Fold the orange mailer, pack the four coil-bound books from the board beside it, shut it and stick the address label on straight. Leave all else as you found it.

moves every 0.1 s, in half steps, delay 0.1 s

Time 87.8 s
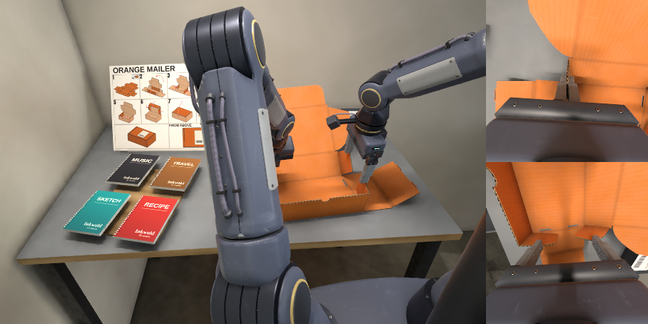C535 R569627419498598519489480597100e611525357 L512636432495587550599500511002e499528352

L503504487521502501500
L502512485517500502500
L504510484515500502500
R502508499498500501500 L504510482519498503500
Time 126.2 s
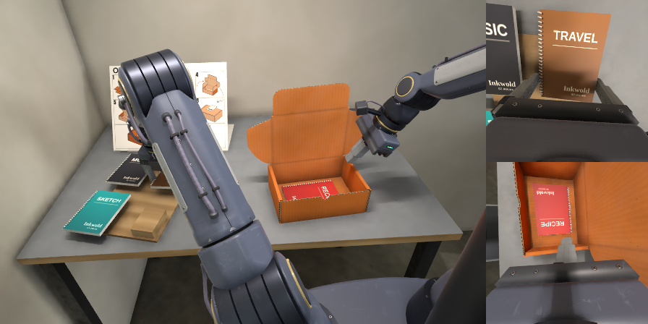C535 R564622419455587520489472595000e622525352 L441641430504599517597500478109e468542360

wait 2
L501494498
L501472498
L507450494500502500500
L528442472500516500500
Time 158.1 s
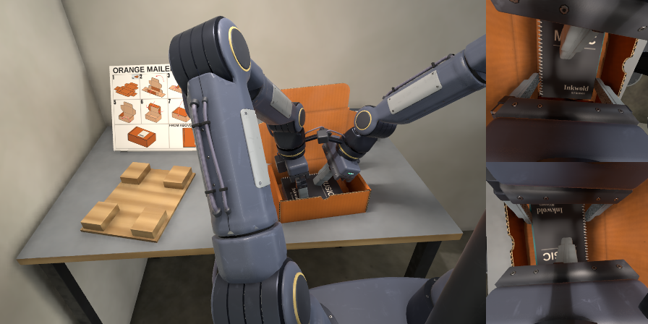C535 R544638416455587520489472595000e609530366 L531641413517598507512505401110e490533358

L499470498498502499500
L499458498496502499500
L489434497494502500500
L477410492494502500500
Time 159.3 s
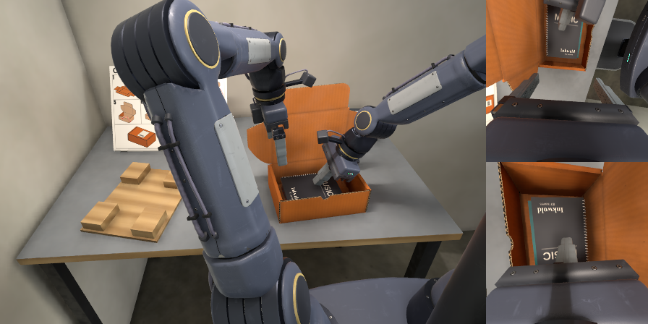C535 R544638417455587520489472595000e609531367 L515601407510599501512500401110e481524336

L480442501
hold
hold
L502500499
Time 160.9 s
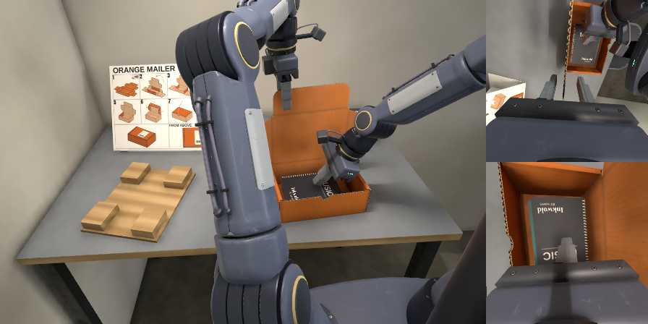C535 R544638417455587520489472595000e609531367 L523585431506600501512500401040e493531357

hold
L501498498500500500460
hold
hold
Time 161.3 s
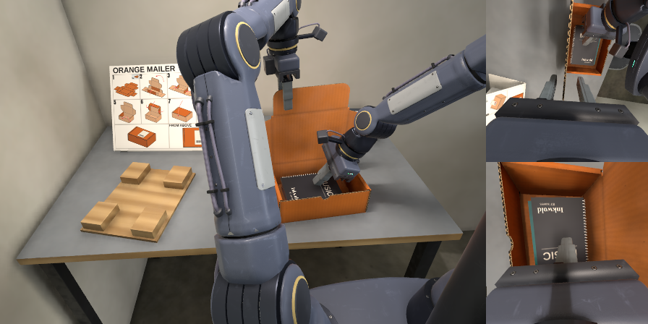C535 R544638417455587520489472595000e609531367 L524585430506600501512500401040e493531357

L499500498
hold
hold
hold
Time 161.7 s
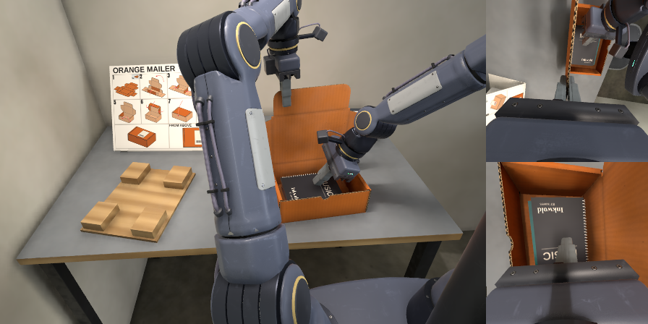C535 R544638417455587520489472595000e609531367 L524585430506600501512500401003e493531357

hold
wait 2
L500500494516500500500
L499500490532500502500
L501500487540500504500
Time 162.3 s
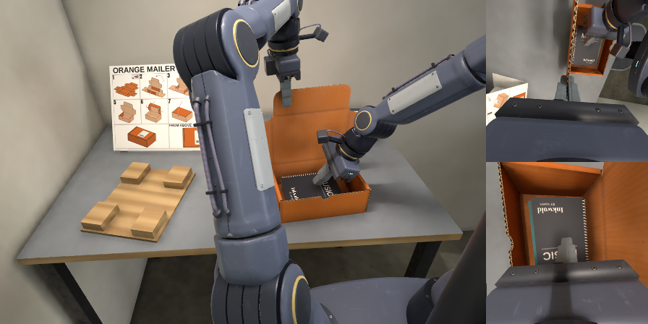C535 R544638417455587520489472595000e609531367 L524585430505600508512507401002e492530355

L499502490542500503500
L501502489542500503500
L501504489542500503500
L500504492543500505500
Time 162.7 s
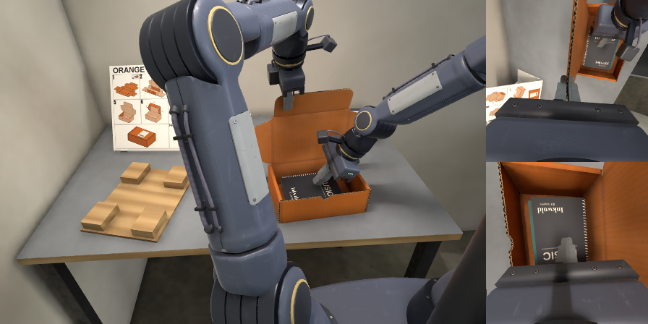C535 R544638417455587520489472595000e609531367 L524586427502592538511538408002e486523336

L500504492543500505500
L500506492543500505500
L500506492543500505500
L498506492538500504500
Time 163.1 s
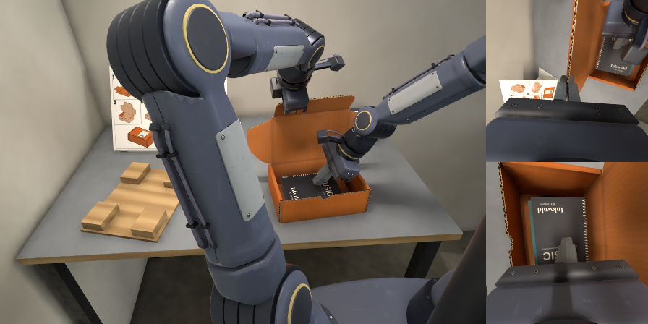C535 R544638417455587520489472595000e609531367 L524587426499577564509564424002e483520325

L498508492540500504500
L498508492541500506500
L498510492539500506500
L497510495538498504500
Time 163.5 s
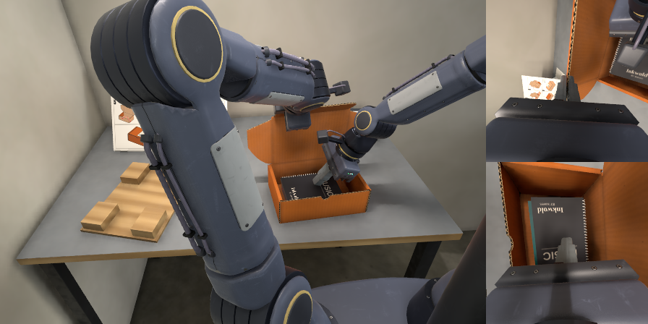C535 R544638417455587520489472595000e609531367 L525588424497555583506583445002e483520321

L495512497538498504500
L496512499539498506500
L496512499539498506500
L496512499539498506500
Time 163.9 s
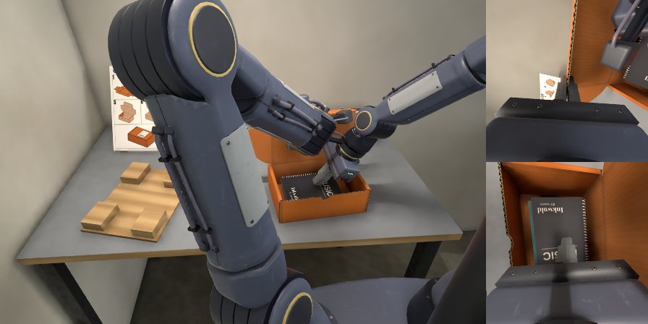C535 R544638417455587520489472595000e609531367 L525590423496529596503596471002e488520326

L496510501536498505500
L496508501521498503500
hold
hold
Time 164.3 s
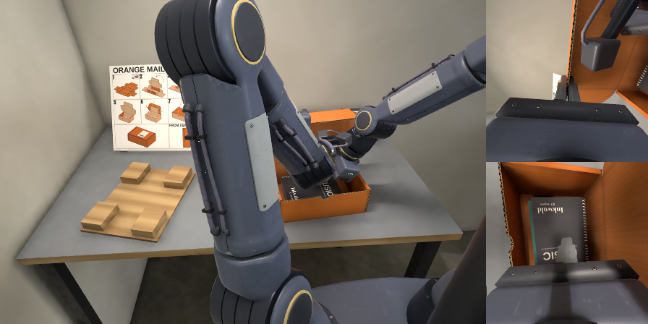C535 R544638417455587520489472595000e609531367 L525592423496512599501599488002e493521335

hold
R522484498498500499540 L494500502496498501540
R545460499498500499540 L495498503490496501540
R559440503500500500540 L494496502477496498540
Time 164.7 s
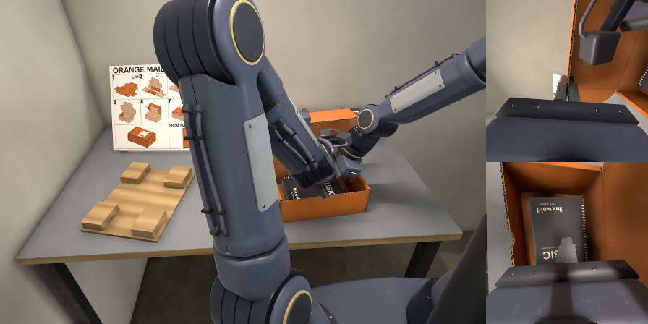C535 R547636417455587519489473596000e610531366 L525592423496513599501599487002e493521334

R561438503502498499540 L494494502466498496540
R562440507502500499540 L490492501462498496540
R562446509504500499540 L488488503462498496540
R566450516512502497532 L484488502462498496527
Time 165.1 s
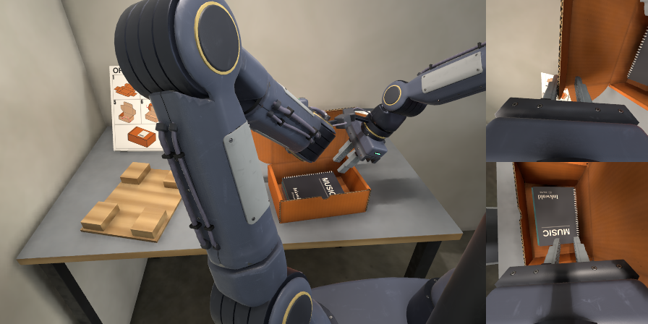C535 R559624418455587520489472595034e620527356 L524591423495536593504593464038e487520325

R563456521519504493500 L480488501462500496500
R558462524523506492500 L467488498464500495500
R554466525527508491500 L454488498464502495500
R550468526527508491500 L438490491472502495500
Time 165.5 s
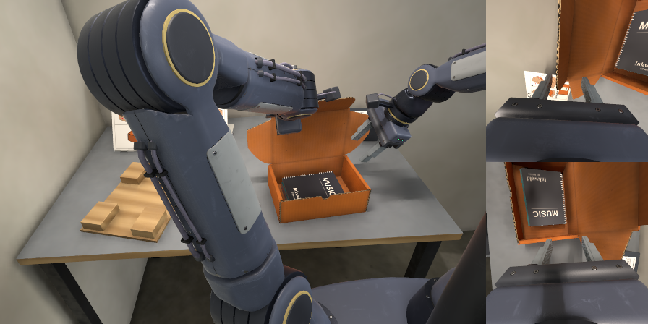C535 R573614423460585536490458590058e626523343 L517588424497562578507578438058e480520317

R548468527527508491500 L424494487481502497500
R548468527527508491500 L417512484489502497500
R550468524529506490500 L423532489493504496500
R550468526529506490500 L428552494496508493500
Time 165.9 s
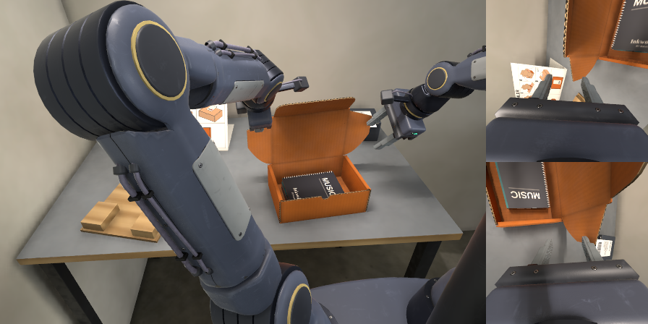C535 R583608429468578553491441581058e628522335 L501590422501570572509571431058e475521311

R545470532525506491500 L438560500498510492500
R529474548521506494500 L449556519500508494500
R512482563515504496500 L464542543501506496500
R493490570 L484524564
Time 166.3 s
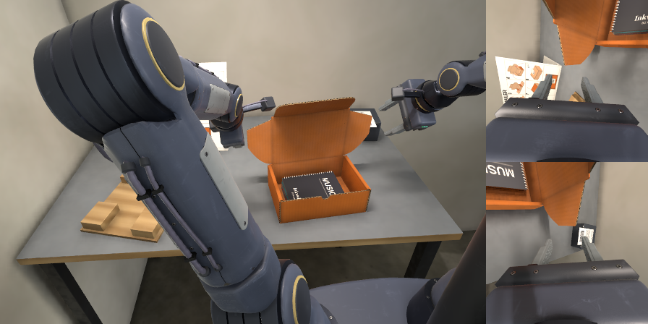C535 R590603437473571565492431572058e629522334 L491600424508570571508571430058e475521314

R485496560504502499500 L499508566
R486498535 L507500544
R494498510
hold
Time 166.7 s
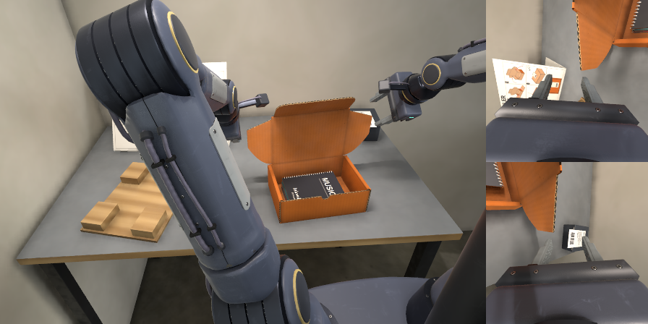C535 R588602447474570567492429570058e626523343 L490603436509570571508570429058e477523326

hold
hold
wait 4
R482498496502498499500 L518498499504500499500
R468496496506498500500 L533496500508498500500
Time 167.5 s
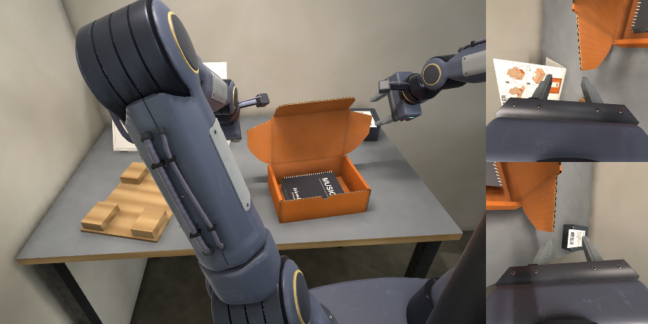C535 R587602447474570567492429570058e625523343 L491603435509570571508571430058e477522326

R471496491 L531496494
R486498485 L520498489
R492498479 L512500482
R490500478 L516500481
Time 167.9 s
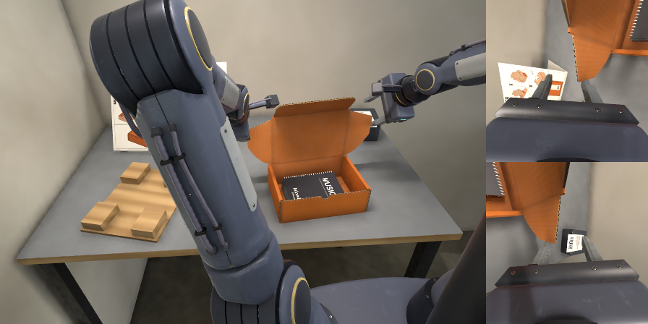C535 R583602445474568569491427568058e623522342 L496602434508567574509573432058e481521325

R483500475 L524500481
R474500474 L532500481
R465500470 L542500479
R463504470 L542504479e530492490
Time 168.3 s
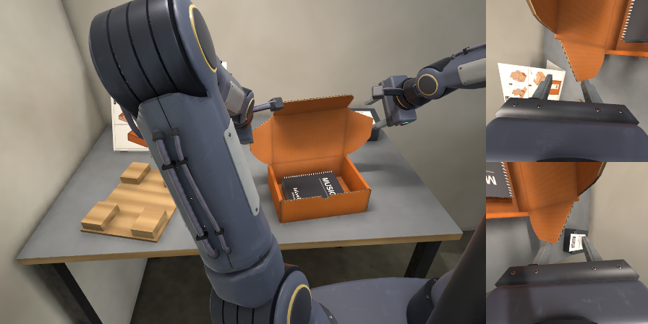C535 R580602440474568569490427568058e622521339 L499602430507567573508573432058e483520322

R465500468 L541502477
R467496467 L541498477
R468494471497498505500 L538494480497504495500
R469494477492492508500 L535494485493508489500
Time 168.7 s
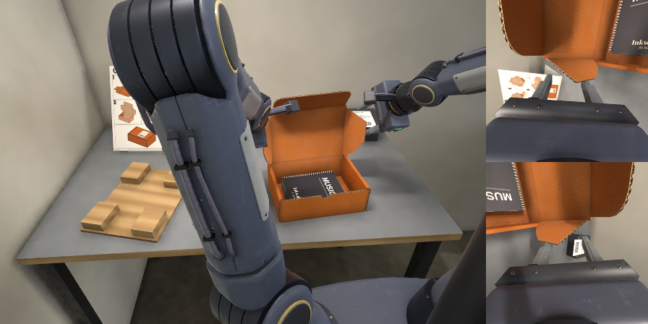C535 R575602435474568569491428568059e619520336 L506602426508567573508573432058e488519320

R478494487486486508500 L523494494489514488500
R486494493481482507500e521508517 L516494500484518488500
R487494499479480508500 L511492501482520488500
R485494500477478508500 L511494501480522489500
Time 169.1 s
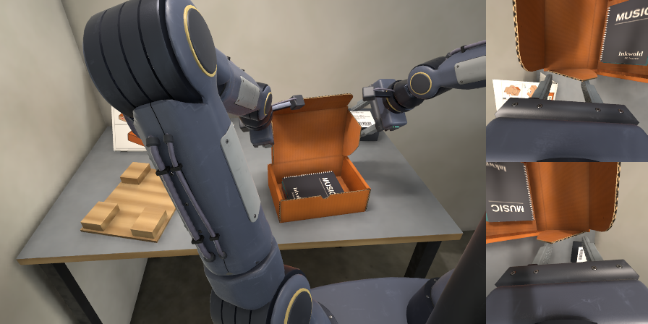C535 R570601433464573558487435575058e624521338 L511601425520573565507566425058e479521322

R484496500469470506500 L518496504470530487500
R479496499458460505500 L522496505461540483500
R472494497454450506500 L528494505456550483500
R471494493456448505500 L531492500461554483500
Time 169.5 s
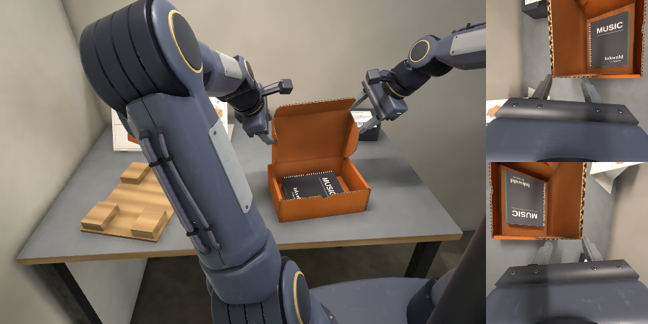C535 R567601433453581534474450583059e624524347 L514601426537581545496550413058e477523329

R479496485470462504500 L524496490472540489500
R490502478486480502500 L515502479486520495500
R501508465502494499500 L508508467502504501500
R504516460513500501500 L508518461513500503500
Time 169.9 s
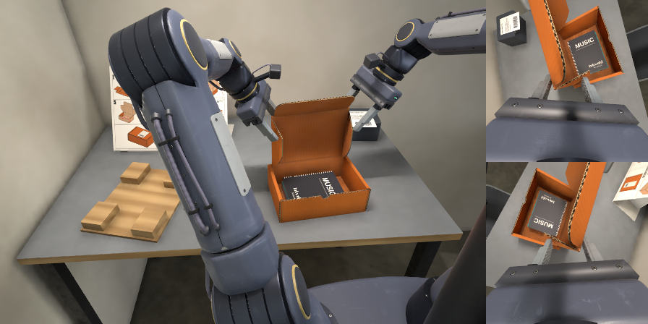C535 R563600430446584501452468581059e622528358 L518600424552584515474532409058e476527340

R504526460517500502500 L506526459517500502500
R504534462517500502500 L504534460517500502500
R505538464515500502500 L503538464515500502500
R505540464515502502500 L505540464513500503500
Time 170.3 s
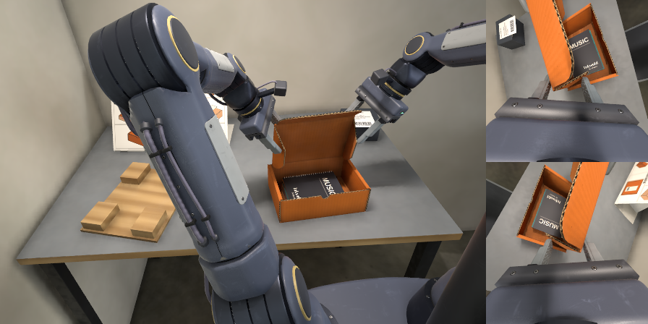C535 R564605423445583509452459578059e625526351 L519605418551583524473541413058e475525333

R504538466513500501500 L505540465511500501500
R504540468509500502500 L504540466511500501500
R505540470506500500500 L503540470509500502500
R505540472 L503540470
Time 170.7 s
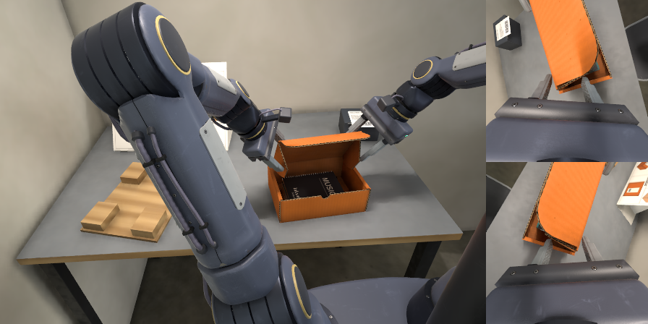C535 R565613416444581517453452574059e627525346 L520613411550581531473548417059e474524329

R510534477491500498500 L495536474489500499500
R516528481477500498500 L488530478475500498500e507504525
R519522485466500496500 L485524481464500497500
R515516486464500495500 L487518483462500496500
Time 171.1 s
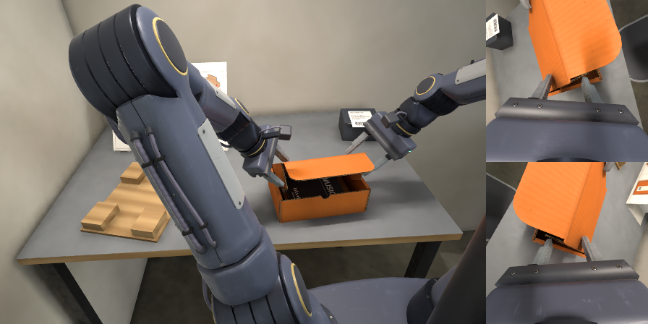C535 R567621411445583510452458578059e628526350 L519621405551583524473542413058e474525332

R510494499470500495500 L488494495470498497500
R510466516481500497500 L487466512481498499500
R524446527487500497500 L470448520487500499500
R537444530489500499500 L456444520487500499500
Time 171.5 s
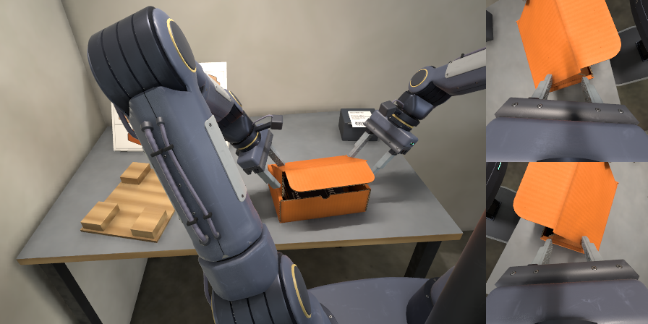C535 R570619412447585495452474584058e626527354 L517620405552585510474527407058e474526336

R530464521491500498500 L464462512491500498500
R514486507 L485484504496500499500
hold
hold
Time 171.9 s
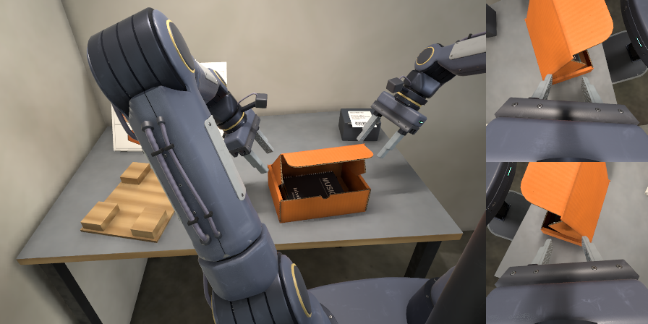C535 R575612416448585490451480585058e626528355 L510612408553585504474521406058e474526336

R499498498
hold
hold
R498498499
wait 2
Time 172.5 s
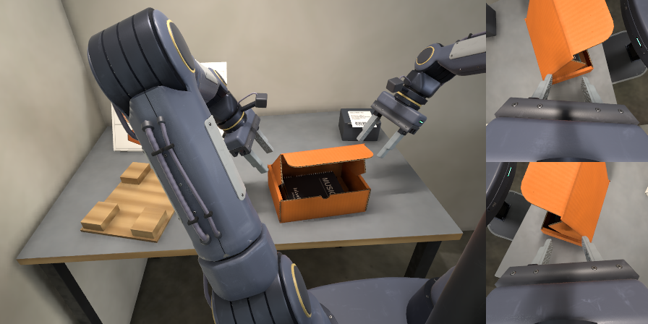C535 R575612416448585490451480585058e626528355 L510612408553585504474521406058e474526336

hold
R498512499499514496460 L507468494500490508522
R496526501498530492460 L512438491502480514500
R494532500499536490460 L517424485502476516500
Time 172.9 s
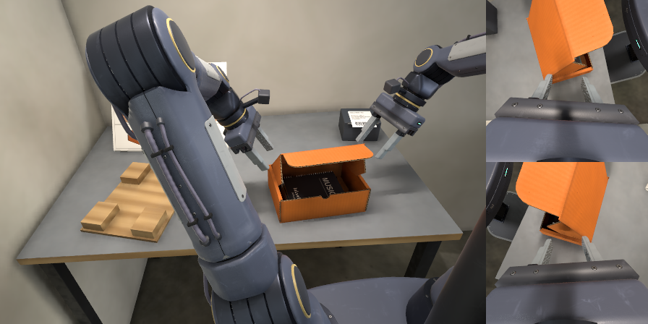C535 R574613417449586493456481588058e626528354 L511608408550586506478520405058e474525334

R494534502499538488500 L517426485501474518500
R492538502497536488460 L526436489501474518500
R492540502497534490472 L539450490501476518500
R492542500498524494500 L560474491501478518500
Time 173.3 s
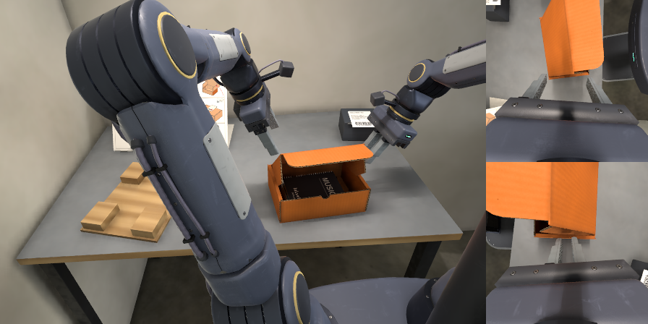C535 R573621417455589504480485597017e624526353 L516594405537592515493519402080e476522323

R491542498499512496500e482504519 L577494492499480519500
R495534497e486504518 L583508493498482517500
R498522499 L583512493500482516500
R501512498 L582512491500482516500
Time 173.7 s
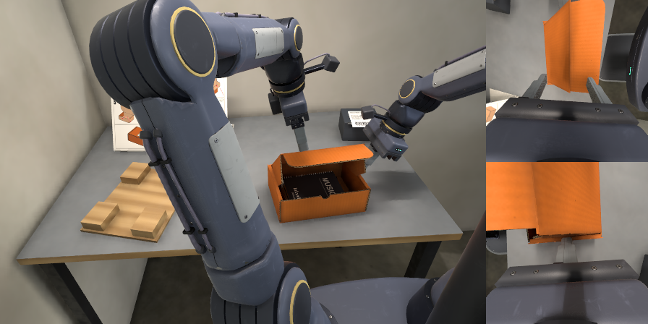C535 R571629417458590507487487598000e621527357 L531593404522596519504518402080e481521325

R501510498 L578510492500482515500
R501508498 L548506496500488508500
L518502497501496504500
hold
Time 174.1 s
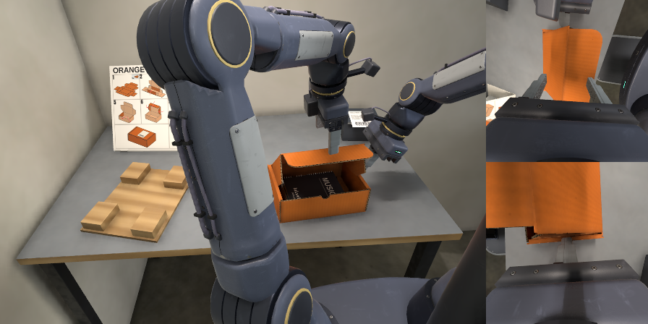C535 R571630417457590507488486598000e621528358 L544595403511597521513519403080e490521332

hold
L501518498
L503538495
L501544496
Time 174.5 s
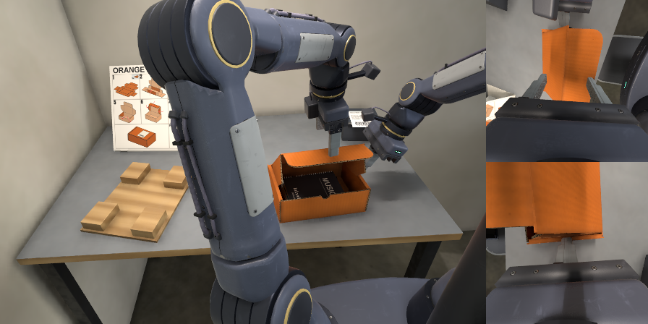C535 R571630417457590507488486598000e621528358 L544598403511597521512519403080e490521332

L499540496
L499538496
R501508498 L499542498
L499544504
